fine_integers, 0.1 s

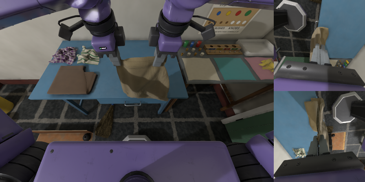R 382 -72 1183, 14 8 -99, -99 0 -14, 8. L 382 71 1184, 14 -9 -99, 99 0 14, 4. Base. Head 0 60. Camera 113 0 1436, 50 0 -86, 0 -100 0
38152,-7191,118299,-21195,21030,-671,804,38179,7078,118385,21137,20998,574,418,0,0,0,-3,10476

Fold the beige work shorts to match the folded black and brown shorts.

38494,-7237,118224,-21211,21066,-663,447,38522,7126,118287,21162,21019,556,103,-2048,0,0,-3,10467
